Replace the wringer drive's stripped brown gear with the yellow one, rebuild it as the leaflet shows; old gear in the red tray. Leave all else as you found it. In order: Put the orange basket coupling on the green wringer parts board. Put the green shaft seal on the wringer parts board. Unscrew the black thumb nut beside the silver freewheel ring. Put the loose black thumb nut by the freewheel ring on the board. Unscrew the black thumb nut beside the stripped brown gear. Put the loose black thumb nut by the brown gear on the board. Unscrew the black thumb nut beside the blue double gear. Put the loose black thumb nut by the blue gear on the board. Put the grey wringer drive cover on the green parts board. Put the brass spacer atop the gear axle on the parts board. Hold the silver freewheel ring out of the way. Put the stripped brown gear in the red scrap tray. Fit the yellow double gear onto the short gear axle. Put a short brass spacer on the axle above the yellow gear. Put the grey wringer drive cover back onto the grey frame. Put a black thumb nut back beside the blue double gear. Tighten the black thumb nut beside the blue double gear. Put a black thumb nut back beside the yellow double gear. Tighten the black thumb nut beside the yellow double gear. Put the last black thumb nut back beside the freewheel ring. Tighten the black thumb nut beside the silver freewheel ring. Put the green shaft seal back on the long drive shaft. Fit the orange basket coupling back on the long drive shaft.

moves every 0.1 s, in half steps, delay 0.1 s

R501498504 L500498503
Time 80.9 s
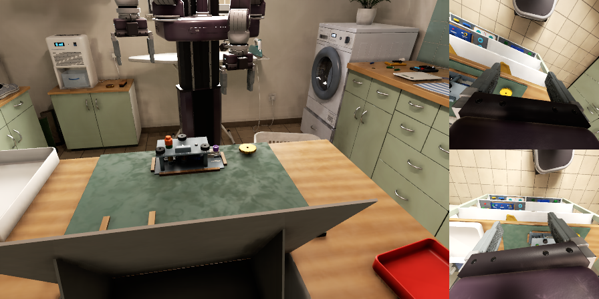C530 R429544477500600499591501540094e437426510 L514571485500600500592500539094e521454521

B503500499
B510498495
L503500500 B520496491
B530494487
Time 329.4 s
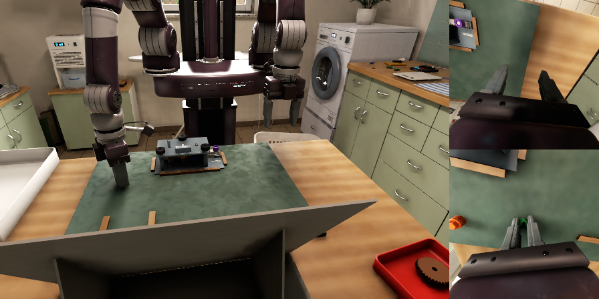C530 R435605393500600499553500415018e440486424 L542575420500600500599500516064e542461461

hold
R500498503
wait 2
R507476507500480500500
R516452515500458500500
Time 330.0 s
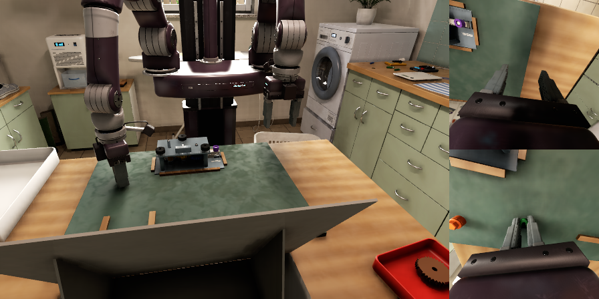C530 R435605393499600499554499416017e440485424 L542575420500600500599500516064e542461461

R536438532501442501500
R554432548503432500500
R562432555501426499500
R565436557501424499500
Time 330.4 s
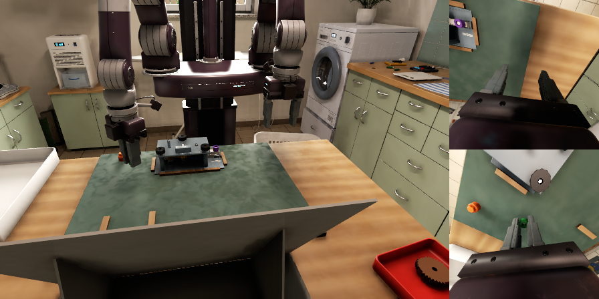C530 R445590401499600499589500454017e447471436 L542574420500600500599500516064e542461461

R570444561503424500500
R573454564503426500500
R563474556501436499500
R548492545501450499500
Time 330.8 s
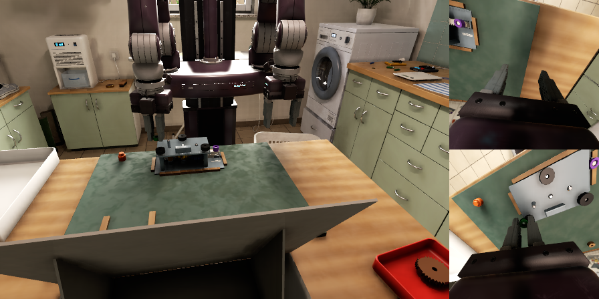C530 R458581412499600499600501500017e453464446 L542575420500600500599500516064e542461461

R528506526501472499500
R509512510
R503510503
R501506501501500499500
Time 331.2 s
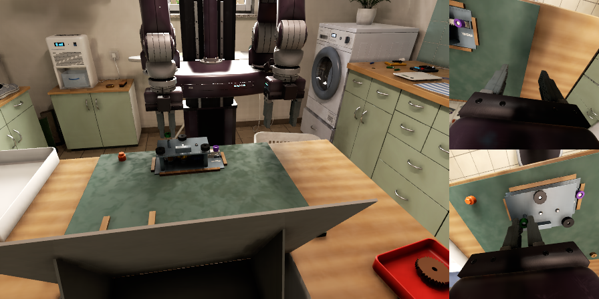C530 R463582417499600499598501518017e457463448 L542575420500600500599500516064e542461461

R500502503
hold
hold
hold
hold
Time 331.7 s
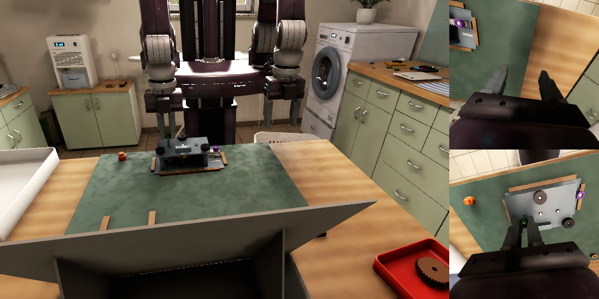C530 R463583417499600500598501518017e457463448 L542574420500600500599500516064e542461461

R501504501
R501508501
R499510501499500499500
R499510501
R500514503
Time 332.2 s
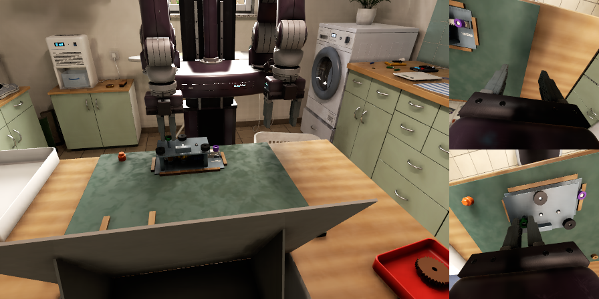C530 R463585417500600499598500518017e457465446 L542575420500600500599500516064e542461461

R500516503
hold
R499508501
hold
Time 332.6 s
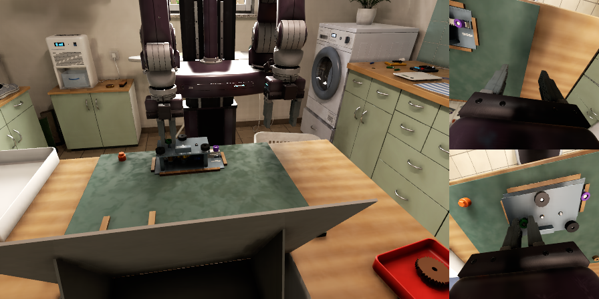C530 R463587417500600499598500518018e458466445 L542575420500600500599500516064e542461461

hold
R500512503
R500524503
R500518500
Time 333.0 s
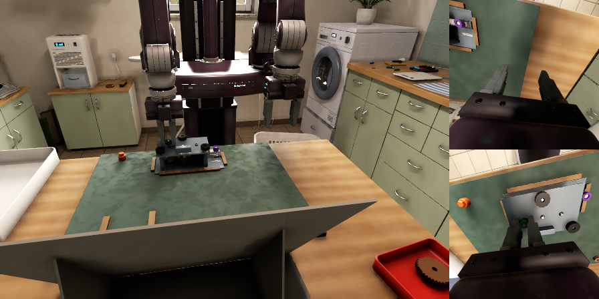C530 R463590417500600499598500518018e458468442 L542574420500600500599500516064e542461461

hold
hold
R500502503500500500513
hold
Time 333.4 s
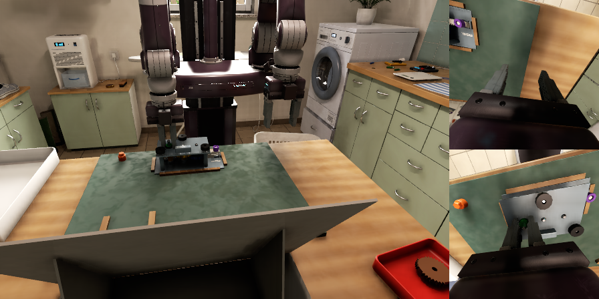C530 R463591417500600499598500518019e458469442 L542574420500600500599500516064e542461461

hold
hold
R499498501
R499482501
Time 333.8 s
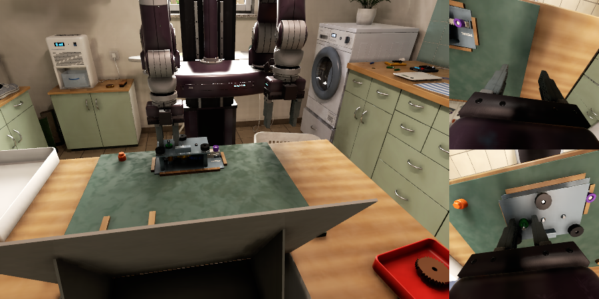C530 R464591417500600499598500518031e458469442 L542575420500600500599500516064e542461461

R497462503
R491452505
R480456507500500500503
R450480510
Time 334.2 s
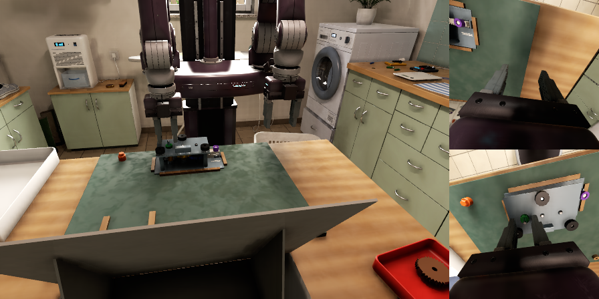C530 R462583417500600499598500518032e455463449 L542574420500600500599500516064e542461461

R421506514500500500503
R406522517
R403526517500500503503
R403530520500500503500
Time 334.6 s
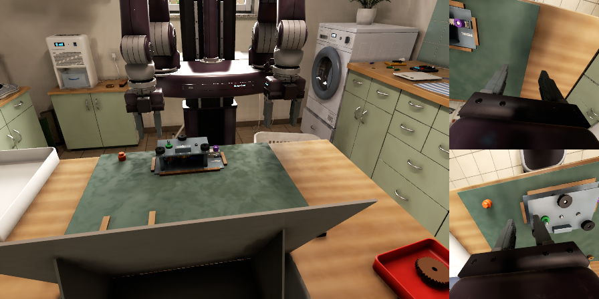C530 R445585420501600499598499518041e445464447 L542575420500600500599500516064e542461461

R407534519
R423538515
R443538514
R467530508
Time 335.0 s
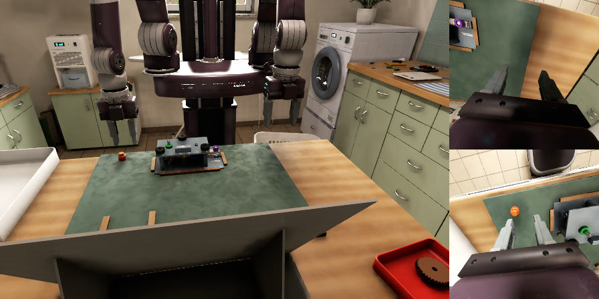C530 R427593423501600499598499518041e433470443 L542574420500600500599500516064e542461461

R490518504
R500508503
R503504503
hold
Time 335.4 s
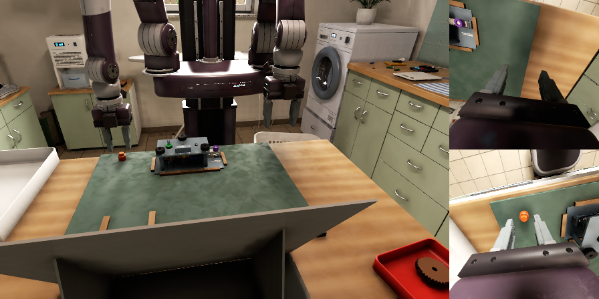C530 R425596423500600499598500518041e432472442 L542575420500600500599500516064e542461461

hold
hold
R500514503500500500493
R498530504
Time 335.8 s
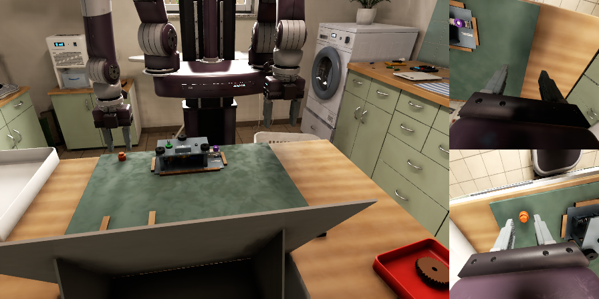C530 R425597423500600499598500518041e431473441 L542574420500600500599500516064e542461461

R500536503
R500532500
R500522503
R501510504
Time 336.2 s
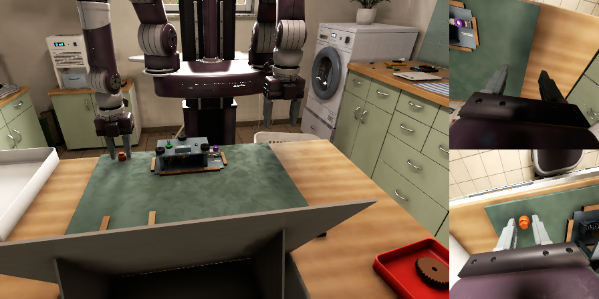C530 R424605423500600500598500518034e430479436 L542575420500600500599500516064e542461461

hold
R501498501
hold
R501498501500500500466
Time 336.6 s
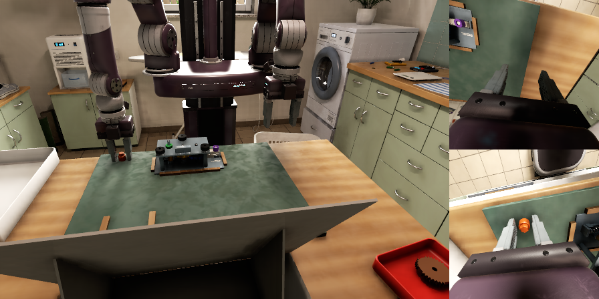C530 R425605423500600499598500518034e430480436 L542574420500600500599500516064e542461461

hold
hold
hold
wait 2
R508474500
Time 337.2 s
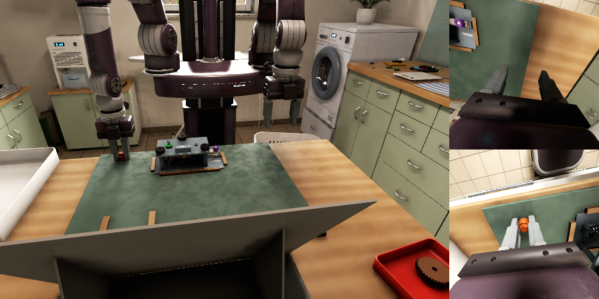C530 R425605423500600500598500518021e430480436 L542574420500600500599500516064e542461461

R520450498
R548438494
R577436490
R590434487
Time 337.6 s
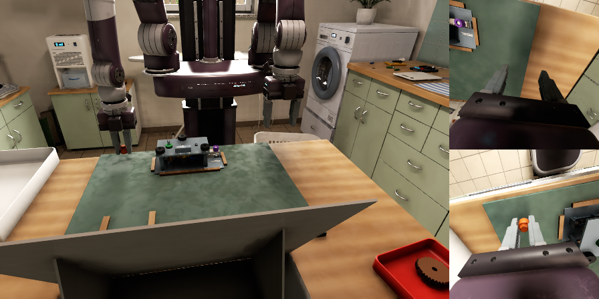C530 R429597422499600499598501518021e435472440 L542574420500600500599500516064e542461461

R591436485
R596442487
R596450487
R586470488
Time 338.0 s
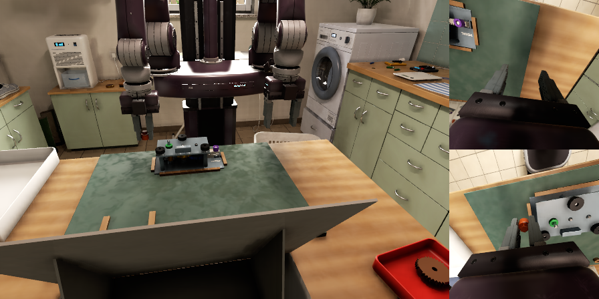C530 R451582419499600499598502518021e452462450 L542575420500600500599500516064e542461461

R569488490
R540502494
R514510501
R501510501
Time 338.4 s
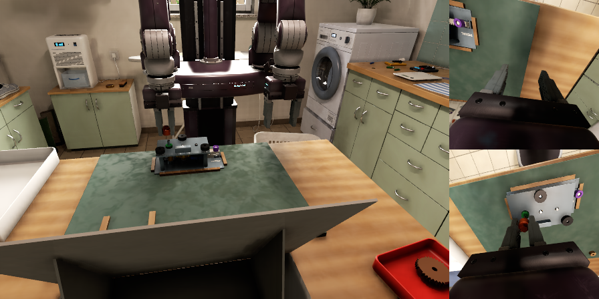C530 R463581417500600500598500518021e457462449 L542575420500600500599500516064e542461461

R499506501
hold
hold
hold
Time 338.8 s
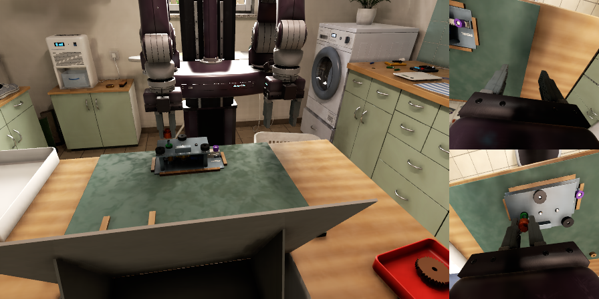C530 R463582417500600499598500518021e457463448 L542575420500600500599500516064e542461461

hold
R500500503
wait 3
R500504503
R500510503
R500512503
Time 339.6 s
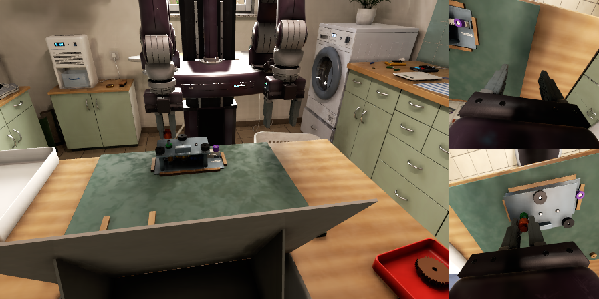C530 R463583417500600499598500518021e457463448 L542575420500600500599500516064e542461461

R500512503
R500514503
R500514503
R500510503
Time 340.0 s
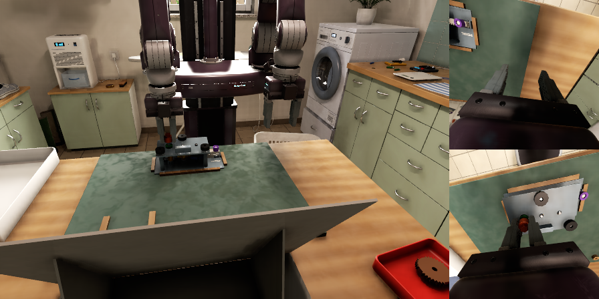C530 R463586417500600499598500518021e457465446 L542574420500600500599500516064e542461461

hold
hold
R500508503
R500514503
R500518503
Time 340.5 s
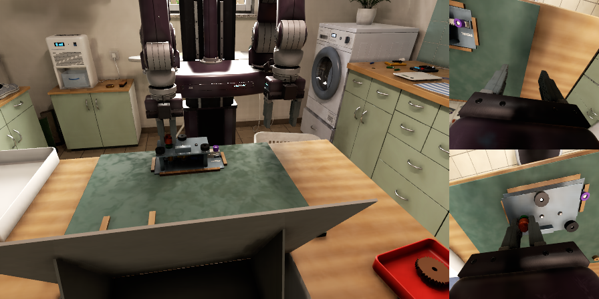C530 R463587417500600499598500518021e458466444 L542574420500600500599500516064e542461461

R500518503
R500514503
hold
hold
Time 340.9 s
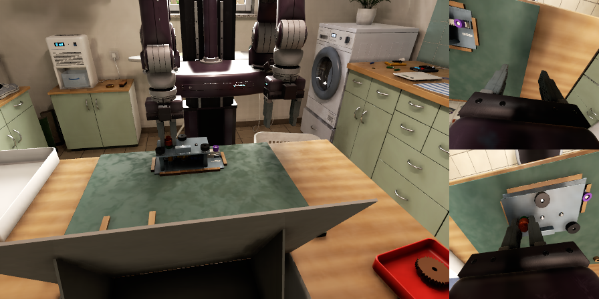C530 R463588417500600499598500518021e458467444 L542574420500600500599500516064e542461461

R500506503
R500498503
R500496503
hold
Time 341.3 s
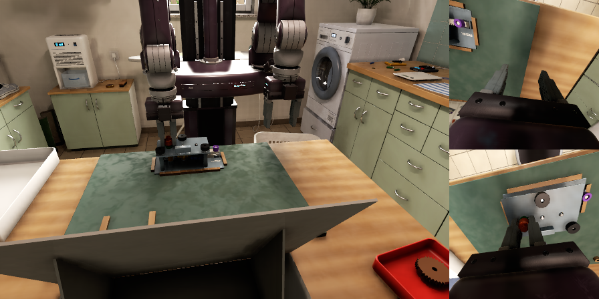C530 R463588417500600499598500518021e458467444 L542575420500600500599500516064e542461461

hold
hold
hold
R500496503500500500513
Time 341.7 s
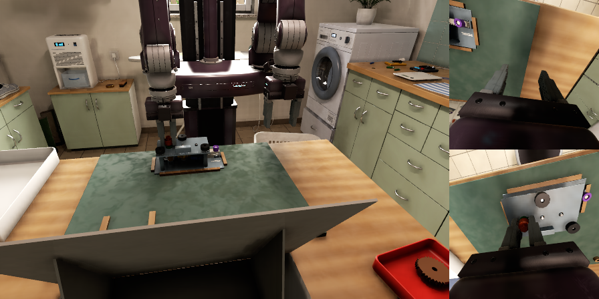C530 R463588417500600499598500518021e458467444 L542574420500600500599500516064e542461461

hold
hold
R500488503
R499468501
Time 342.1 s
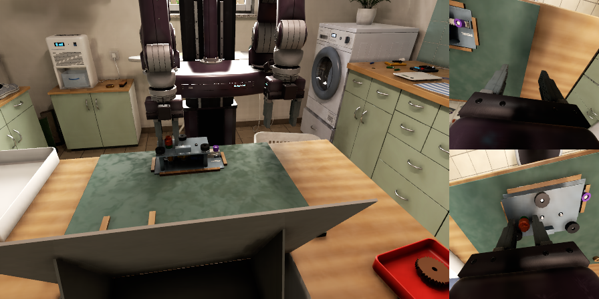C530 R463588417500600499598500518034e458466444 L542574420500600500599500516064e542461461

R494454500
R484448501500500500511
R462452499
R432456496501500501509
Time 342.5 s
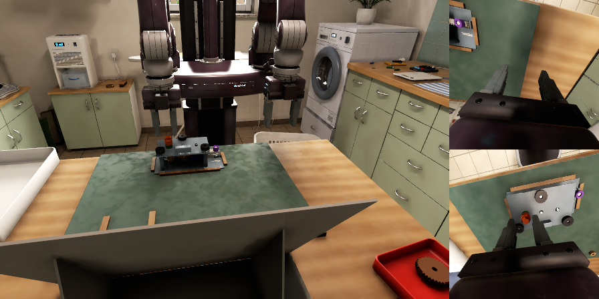C530 R462579417500600499598500518045e455461451 L542575420500600500599500516064e542461461

R414460494
R405460493500500500506
R414464494
R427470496
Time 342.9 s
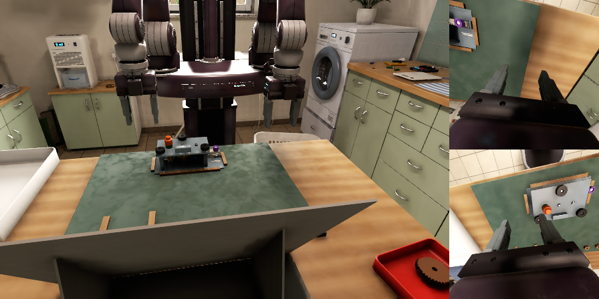C530 R443569415501600499598499518060e445456458 L542575420500600500599500516064e542461461

R452480497
R479490500
hold
hold
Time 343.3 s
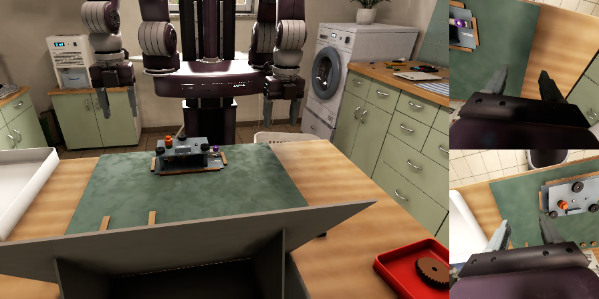C530 R434566414501600499598499518060e443455459 L542574420500600500599500516064e542461461

hold
hold
hold
hold
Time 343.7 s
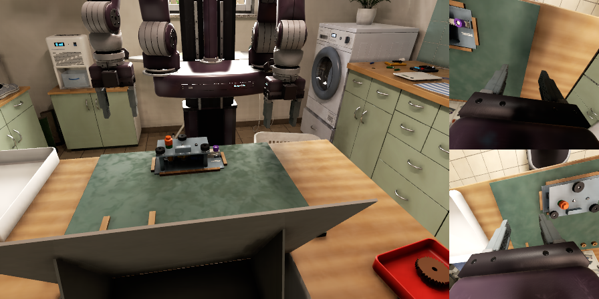C530 R434566414500600500598500518060e443455459 L542575420500600500599500516064e542461461

hold
hold
hold
hold
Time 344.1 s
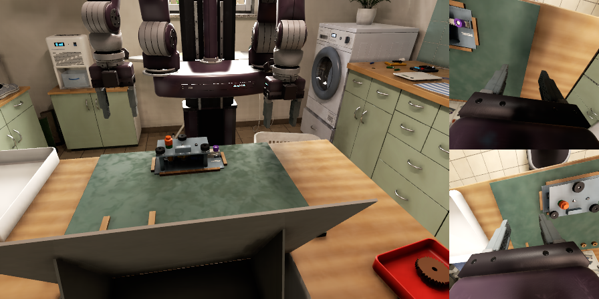C530 R434566414500600500598500518060e443455459 L542575420500600500599500516064e542461461

hold
hold
hold
hold
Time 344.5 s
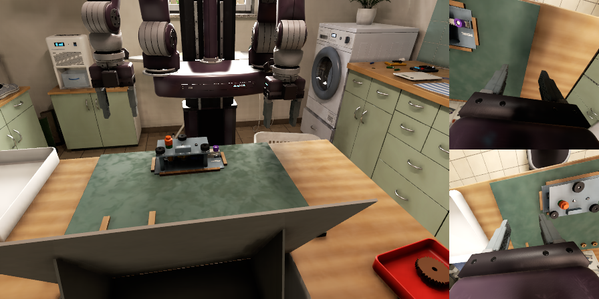C530 R434566414500600500598500518060e443455459 L542575420500600500599500516064e542461461

done
